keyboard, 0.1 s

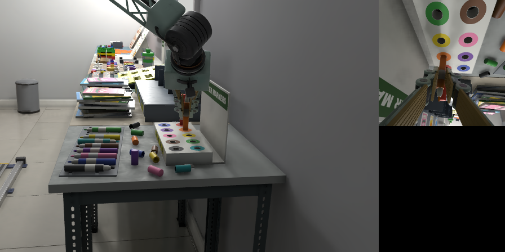R 3 280 1175, 1 71 71, -100 0 1, 16. Base. Camera 388, 1 27 96, 100 -4 0

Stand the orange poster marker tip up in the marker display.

> f2 x16
